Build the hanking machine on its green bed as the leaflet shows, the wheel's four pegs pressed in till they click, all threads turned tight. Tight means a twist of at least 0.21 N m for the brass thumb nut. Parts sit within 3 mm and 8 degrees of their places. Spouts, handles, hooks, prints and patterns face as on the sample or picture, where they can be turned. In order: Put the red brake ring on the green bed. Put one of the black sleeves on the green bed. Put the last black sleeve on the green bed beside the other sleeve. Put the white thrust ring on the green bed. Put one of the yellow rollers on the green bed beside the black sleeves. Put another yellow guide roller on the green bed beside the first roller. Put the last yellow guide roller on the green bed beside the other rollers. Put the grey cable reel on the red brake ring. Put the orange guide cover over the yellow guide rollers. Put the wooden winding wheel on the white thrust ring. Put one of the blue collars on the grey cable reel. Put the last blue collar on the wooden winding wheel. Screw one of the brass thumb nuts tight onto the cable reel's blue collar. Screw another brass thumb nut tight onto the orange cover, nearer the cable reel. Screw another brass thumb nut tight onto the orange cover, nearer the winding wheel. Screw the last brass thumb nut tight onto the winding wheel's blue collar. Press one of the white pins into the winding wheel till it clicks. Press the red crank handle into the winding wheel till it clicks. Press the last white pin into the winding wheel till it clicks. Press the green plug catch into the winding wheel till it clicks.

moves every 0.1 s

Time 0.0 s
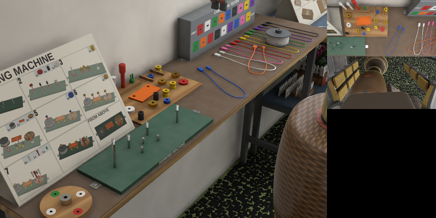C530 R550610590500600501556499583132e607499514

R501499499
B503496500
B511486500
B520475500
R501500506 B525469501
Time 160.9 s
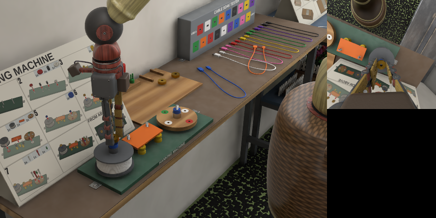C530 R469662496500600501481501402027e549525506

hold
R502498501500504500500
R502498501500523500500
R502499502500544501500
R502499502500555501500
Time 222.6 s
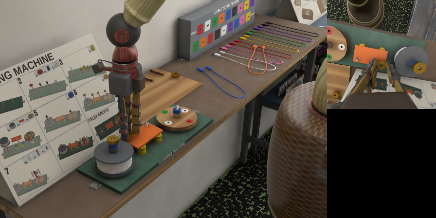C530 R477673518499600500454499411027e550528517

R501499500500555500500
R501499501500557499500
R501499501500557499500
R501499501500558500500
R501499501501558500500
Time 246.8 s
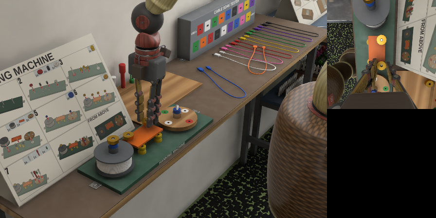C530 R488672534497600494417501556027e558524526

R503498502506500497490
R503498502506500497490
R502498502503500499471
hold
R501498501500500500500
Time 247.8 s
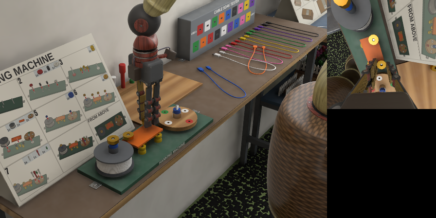C530 R489672534500600500445500584027e557524525

R501500501500557500500
R501500501500557500500
R501500501501557500500
R501500501501557499500
R501500502500558499500
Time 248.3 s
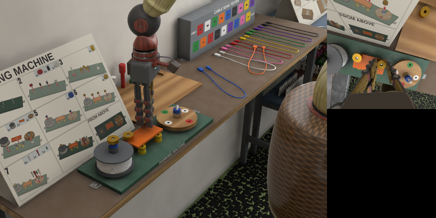C530 R489672534500600500541500591027e556524525

R501500502500558500500
R502500502501557500500
R502500502501557500500
R502500502501558500500
R502500502501558499500
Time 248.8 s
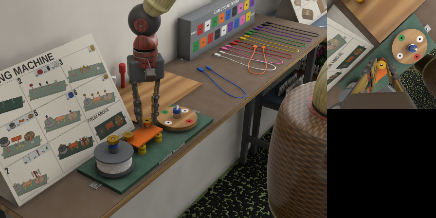C530 R489672534499600499599501513027e556524525

R502500502501557499500
R502500502501557499500
R502500502501557499500
R502500502501558499500
R503500502501558499500
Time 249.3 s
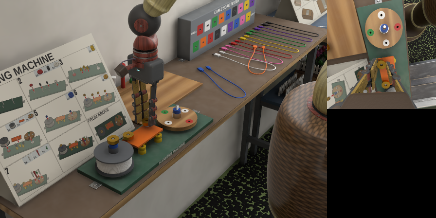C530 R489673534499600499563500423027e556524525

R503500502501557499500
R503500502501553499510
R503500502501535499509
hold
hold
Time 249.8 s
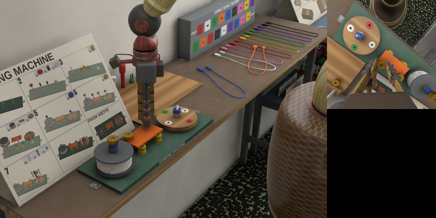C530 R489673534499600500508500400028e557524525

hold
hold
hold
hold
R501498499
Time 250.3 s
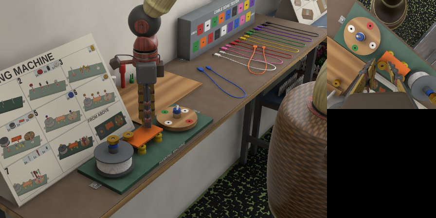C530 R489673535500600500508500400036e556524525

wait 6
R501498500
hold
hold
R502498500499477500500
R502498500499455500500
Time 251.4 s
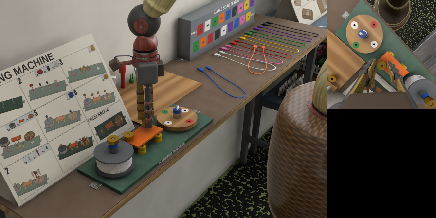C530 R489673534500600500528500404036e556524525

R501498500500444500500
R501498500500443501500
R501498500499442501500
R502498501499442500500
R502498501500442500500
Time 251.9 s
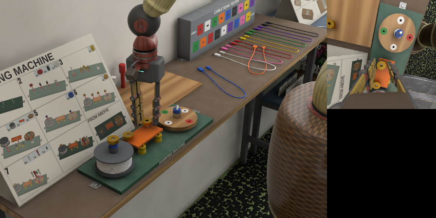C530 R489673535500600500597500474036e556524525

R501498500500442501500
R501498500500443501500
R501498500500443500500
R502499500500442500500
R501499500499442500500
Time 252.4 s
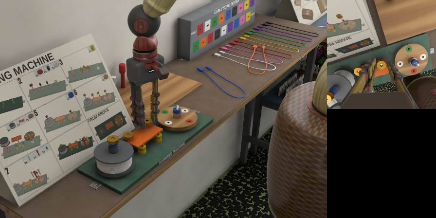C530 R489673534500600500572500569036e556524524

R502498500499443500500
R501498501500443500500
R501498501500442501500
R501498500499442501500
R502498500499443500500
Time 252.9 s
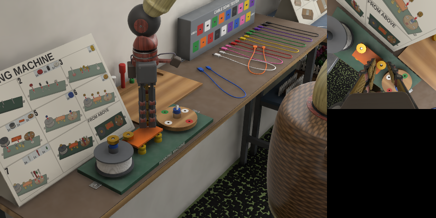C530 R489673534500600499478501598036e556524525

R502499500500443500500
R501499500500442501500
R501498500500442501500
R501498501500442500500
R501498500500442500500
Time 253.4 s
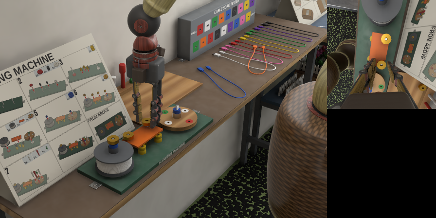C530 R489673535500600500405500531036e556524524

R501498500499443500500
R502498500499443501500
R502498501499442501500
R502499500500442501500
R501498500500443501500
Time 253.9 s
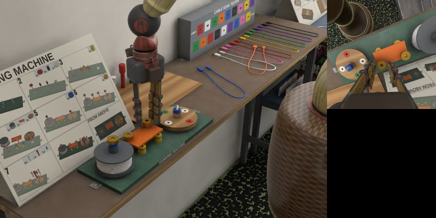C530 R489673534500600500424500435036e556524525

R501498500500446500500
R501498500500465500500
R501499500500486500500
hold
R502498501500500500464
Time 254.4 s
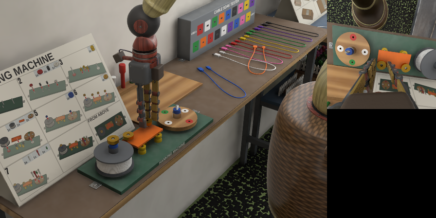C530 R489673534500600500457500410036e556525524

hold
hold
hold
hold
hold
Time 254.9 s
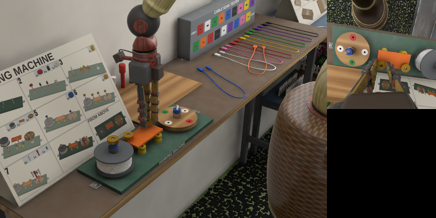C530 R489673534500600500457500410028e556524524

hold
hold
R502498501500504500500
R502498501500523500500
R502498501500544500500
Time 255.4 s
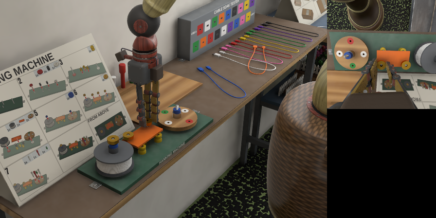C530 R489673534500600500439500421027e556524524

R502498501501556500500
R502498501501558500500
R502498501500558500500
R502498501500558499500
R502498501500559499500
